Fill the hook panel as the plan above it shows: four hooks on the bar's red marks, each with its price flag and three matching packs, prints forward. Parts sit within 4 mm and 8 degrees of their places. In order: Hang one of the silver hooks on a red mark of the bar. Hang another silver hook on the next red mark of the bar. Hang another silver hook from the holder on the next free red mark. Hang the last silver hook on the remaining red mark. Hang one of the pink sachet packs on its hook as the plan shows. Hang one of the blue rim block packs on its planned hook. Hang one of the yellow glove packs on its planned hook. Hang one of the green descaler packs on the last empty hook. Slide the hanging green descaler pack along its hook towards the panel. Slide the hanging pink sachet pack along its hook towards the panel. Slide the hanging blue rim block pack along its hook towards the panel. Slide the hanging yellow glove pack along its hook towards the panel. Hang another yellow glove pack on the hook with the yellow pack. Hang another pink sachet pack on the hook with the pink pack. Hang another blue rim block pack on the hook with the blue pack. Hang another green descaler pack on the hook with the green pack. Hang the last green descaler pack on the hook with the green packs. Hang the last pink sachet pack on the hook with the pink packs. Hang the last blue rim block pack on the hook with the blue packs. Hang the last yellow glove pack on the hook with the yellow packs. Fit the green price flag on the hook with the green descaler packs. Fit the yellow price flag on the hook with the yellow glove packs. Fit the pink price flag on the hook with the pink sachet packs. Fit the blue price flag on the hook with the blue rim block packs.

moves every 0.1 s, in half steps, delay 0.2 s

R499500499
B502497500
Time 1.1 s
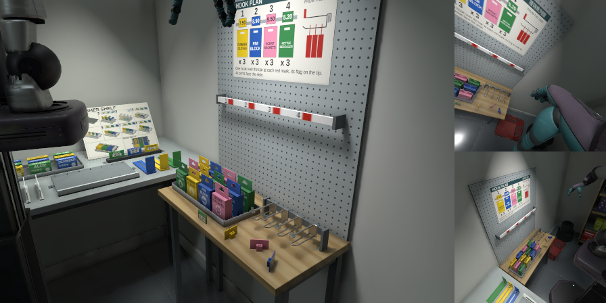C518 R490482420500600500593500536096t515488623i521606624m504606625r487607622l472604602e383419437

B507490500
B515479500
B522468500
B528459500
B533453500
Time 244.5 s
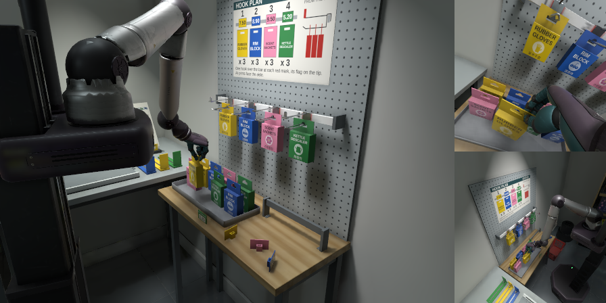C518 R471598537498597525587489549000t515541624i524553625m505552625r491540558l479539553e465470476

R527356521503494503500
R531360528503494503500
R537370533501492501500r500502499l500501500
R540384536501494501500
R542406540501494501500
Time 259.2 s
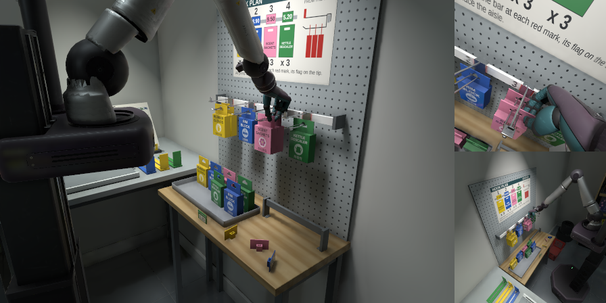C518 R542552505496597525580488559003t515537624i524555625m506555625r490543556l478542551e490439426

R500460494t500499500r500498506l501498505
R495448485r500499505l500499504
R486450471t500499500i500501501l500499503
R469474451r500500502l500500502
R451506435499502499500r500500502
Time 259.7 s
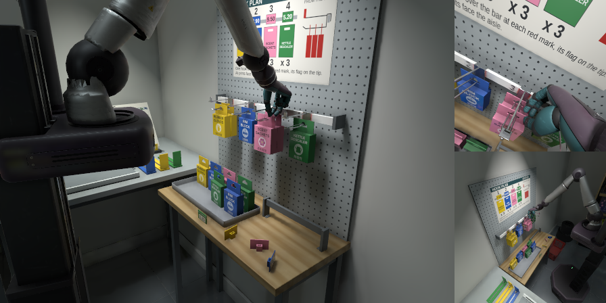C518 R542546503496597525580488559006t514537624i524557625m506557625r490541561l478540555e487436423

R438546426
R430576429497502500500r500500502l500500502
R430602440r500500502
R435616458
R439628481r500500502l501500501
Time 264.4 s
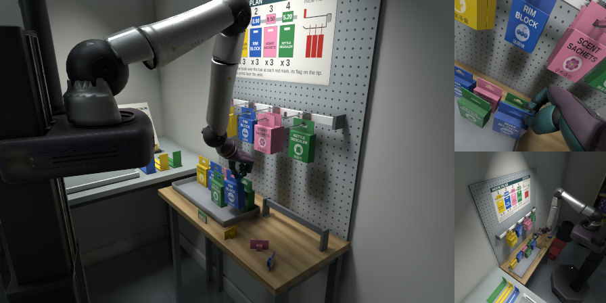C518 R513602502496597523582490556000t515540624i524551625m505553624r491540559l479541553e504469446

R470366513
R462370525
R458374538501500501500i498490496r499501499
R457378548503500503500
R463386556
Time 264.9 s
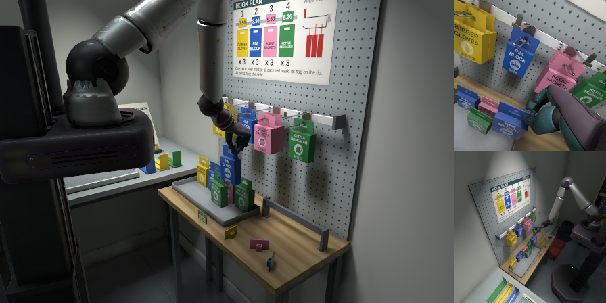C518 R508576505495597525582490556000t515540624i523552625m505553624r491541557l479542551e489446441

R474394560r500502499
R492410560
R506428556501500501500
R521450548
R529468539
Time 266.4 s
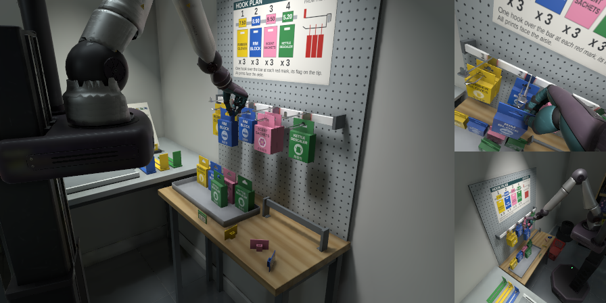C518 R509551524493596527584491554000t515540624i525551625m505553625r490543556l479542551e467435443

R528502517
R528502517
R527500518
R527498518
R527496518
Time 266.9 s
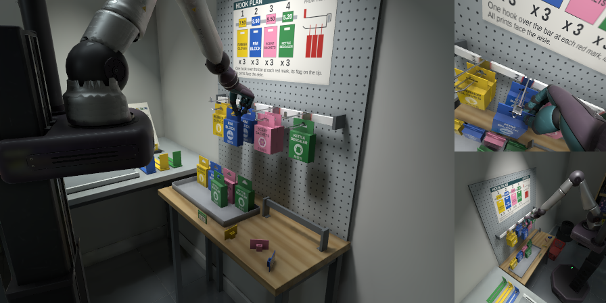C518 R515552528492596527584492553000t515540624i525551625m505553625r490543556l479542551e468438447

R528496517
R525496517
R521500513
R515504508
hold
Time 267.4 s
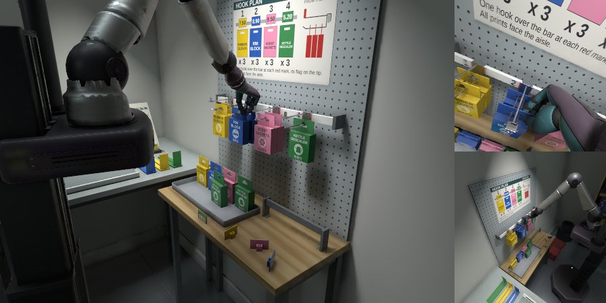C518 R520551531492596528584492553000t515540624i525550625m505553625r490543556l479542551e468440450

hold
Rt504518493i495489495m500493497
hold
hold
Rt502509497i500494497m500497498
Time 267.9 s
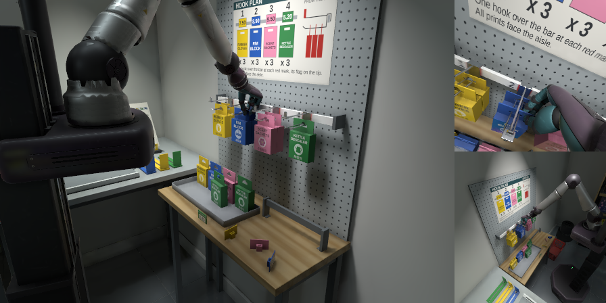C518 R522552533492596528584492553000t515540624i524551625m505553625r490543556l479542551e468442452

Rt500499500i501499500m500501500
Rt500498500i502502500m500503500
Rt500497500i501503500m500503500
hold
hold
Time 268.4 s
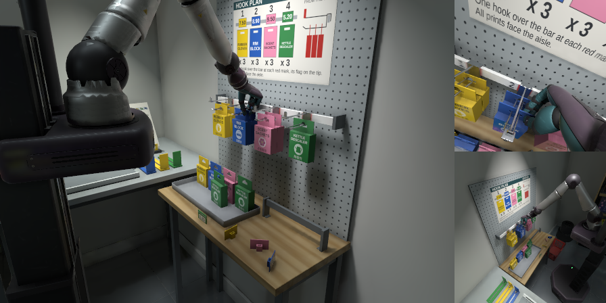C518 R522552533492596528584492553001t515538624i523553625m506554625r490543556l479542551e468442452

R500490497t500501500
R500472494t500501500
R497454492i500502500r500499502l500499502
R490444481499502499500t500499500m500501500r500498504
R477456466i500502500r500499503l500498505
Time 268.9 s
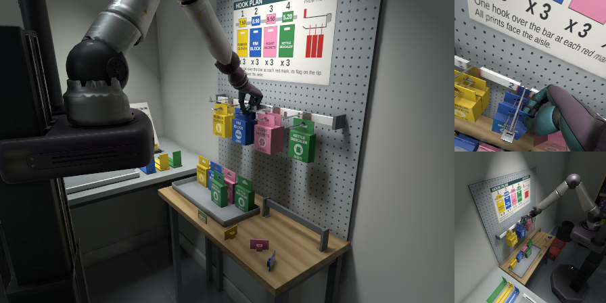C518 R522550533492596528584492553003t515537624i524555625m506556625r490543556l479542551e465440452

R460482446499504499500i500502500r500499506l500499504
R445518432497504497500r500499505l500499502e532470440
R434554424r500499505l500500502e566484441
R430582432497502497500r500499503e582506463
R428602449r500500502e581530497
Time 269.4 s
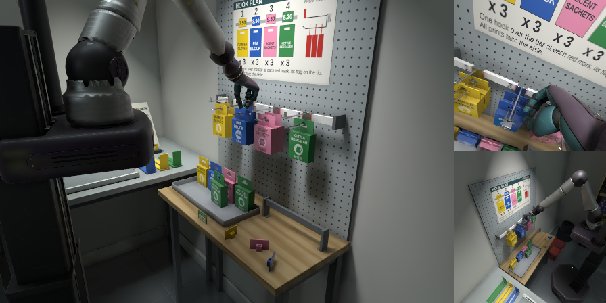C518 R516546525494596527585491552006t515536624i524558625m506557625r490541563l478540556e463434444

R435614471500502497500l501500502e575554530
R444624488500502497500e570576554
R455632500e563594570
R464636510499502499500l500500501e554606581
R470636519497502497500e543616584
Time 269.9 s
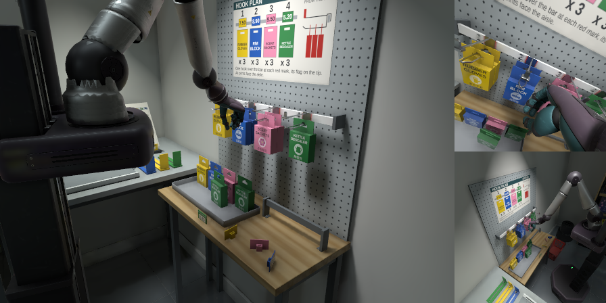C518 R504568517496597525586490551006t515536624i524558625m506557625r490540566l479539559e478444449

R473638524e533622583
R477634525498502496500e523624577
R484628524
R490612520500502497500
R495592514
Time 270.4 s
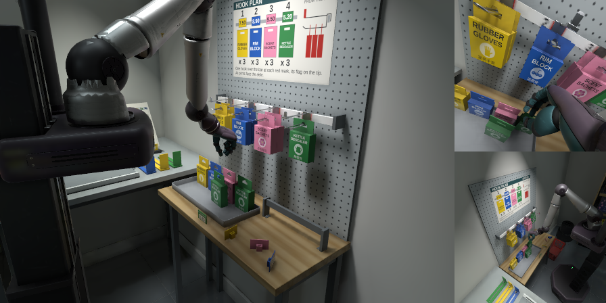C518 R498595521498597524586490550006t515536624i524558625m506557625r490540566l478539559e485468465

R498564509
R500536503
hold
hold
hold
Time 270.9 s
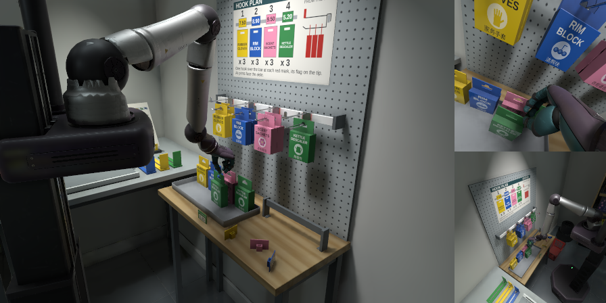C518 R498610524499597523586489549006t515536624i524558625m506557625r490540566l478539559e486480470

hold
R499512499t500495500i500504500m501505500
R496524499497500500500
R497534497
R499532499
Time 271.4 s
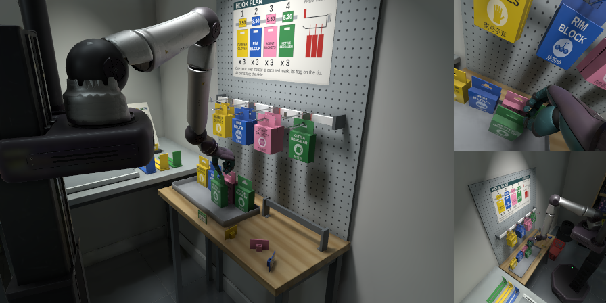C518 R498612524499597523586490549013t515533624i524560625m506560625r490540566l478539559e486482470

R498524496
hold
hold
hold
hold
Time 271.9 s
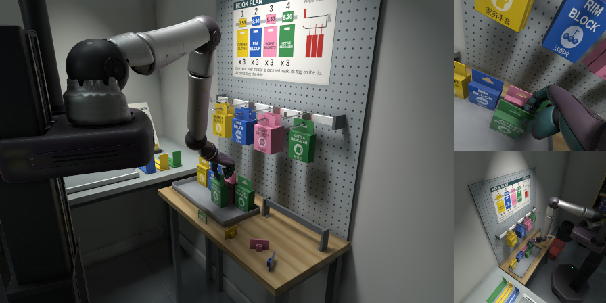C518 R498616524499597522586490549016t515531624i524562625m507562625r490540566l478539559e486486472

Rt500504500i500496500m500496500
hold
Rt500504500i500496500
Rt500504500i500495500m500496500
Rm500496500
Rt500503500i500495500m500496500
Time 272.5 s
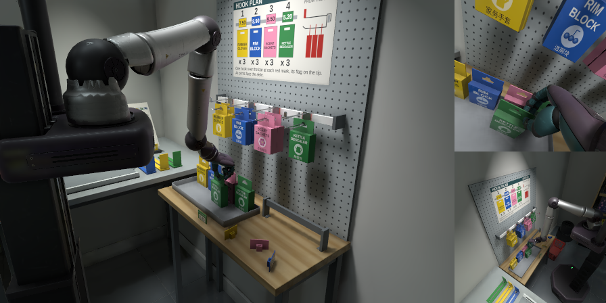C518 R498617524499597522586490549007t515536624i524557625m507558625r490540566l478539559e486486472

Rt500503500i499495500m500496500
Rt500504500m500496500
Rt500501500i499499500m499500500
Rt501508497i499497498m499498498r500500499l500500499
Rt502515494i498493497m499494497r500500497l501500497
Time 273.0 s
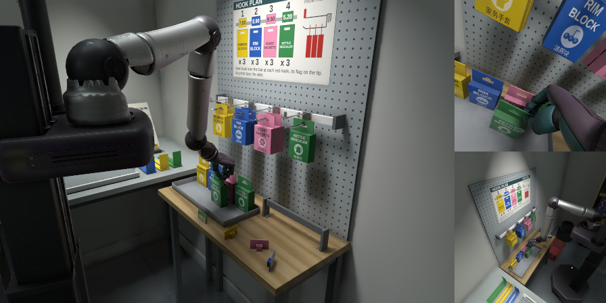C518 R498616524499597522586490549000t515538625i524552626m507553625r490540566l478539559e486486472

Rt502519492i498491496m499492496
Rt502517493r500500497
Rt502517493i498490496m500491496r500500497l500500498
Rl500500498
R499494499r500500497l500501498
R500490497r500500497l501501498
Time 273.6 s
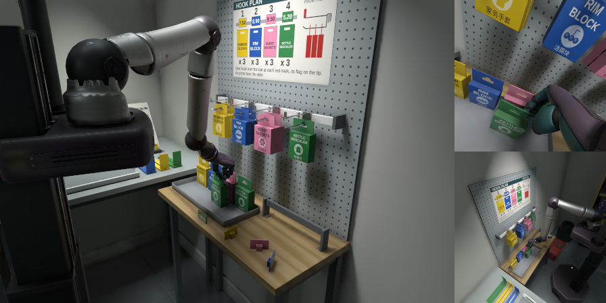C518 R498617524498597522586490549000t515541624i524552625m506553625r490540562l479540556e486486472

R501472490
R503452479t501517493r500501497l500501498
R510430456503500500500
R520418432503498500500
R533410412m498492495r499501499l500501499
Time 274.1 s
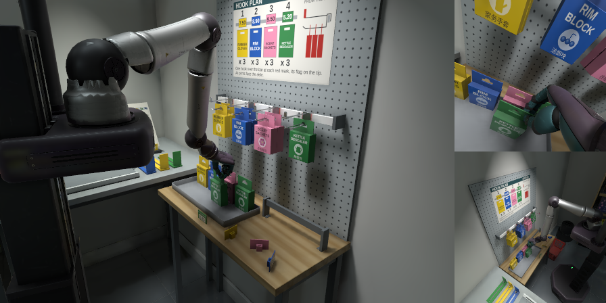C518 R498614523499598522586490549000t515540624i524552625m507552625r490540558l479541553e486483471

R544408397501496501500
R552408391503496503500
R556410386m499492496r500502499
R560412385501496501500
R560414385501496501500
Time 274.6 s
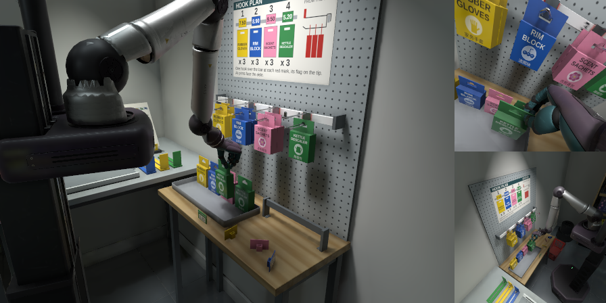C518 R506595505498597524586489551000t515540624i524552625m506552624r490542556l478542551e494462452

R563414385
R563414385501496501500
R566414384
R567414386501496501500
R570412391503496503500
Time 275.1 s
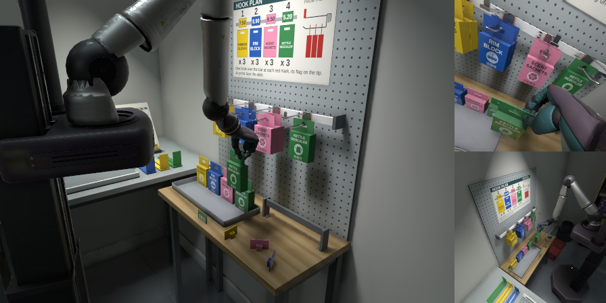C518 R518578483496597525584490553000t515540624i524552625m506552625r490543556l478542551e497446427

R575410398
R580410413501496501500
R585412432
R584422466500496500500
R581436497501498501500
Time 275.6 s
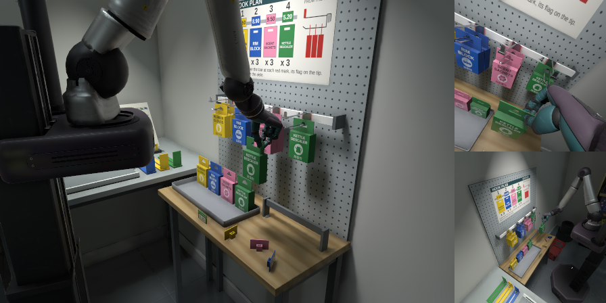C518 R531563466495596526583490554000t515540624i524552625m506552625r490543556l478542551e493437402

R571456520
R558472531
R537484525
hold
hold
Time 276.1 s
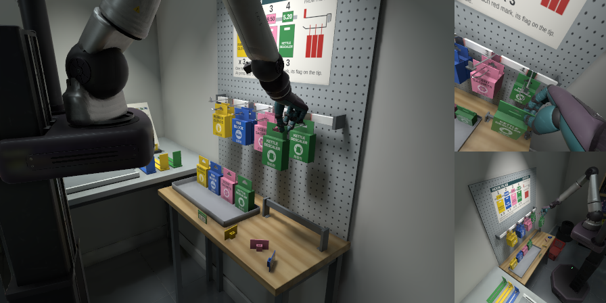C518 R548551465494596526583490556000t515540624i524552625m506552625r490543556l478542551e493439388

R500496500
hold
hold
R507500504
R515500511499500499500
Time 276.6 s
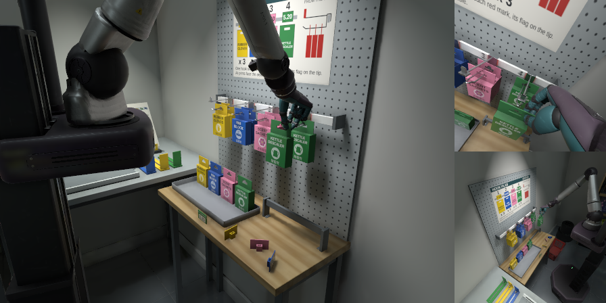C518 R549550466494596527583490555000t515540624i524552625m506552625r490543556l478542551e494439388

R524502516
R527502518
R528504520
R527504518
R527502518
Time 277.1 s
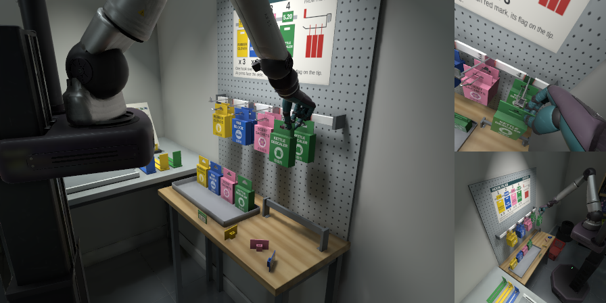C518 R553551469494596526583490556000t515540624i524552625m506552625r490543556l478542551e497441390

R527500521
R528498520
R528496520
R527496518
R525498520
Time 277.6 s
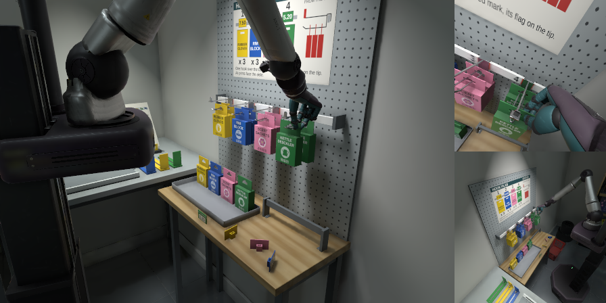C518 R559551473494596526583490556000t515540624i524552625m506552625r490543556l478542551e500444393

R519500515
R513504509
R507502504
hold
R500500500
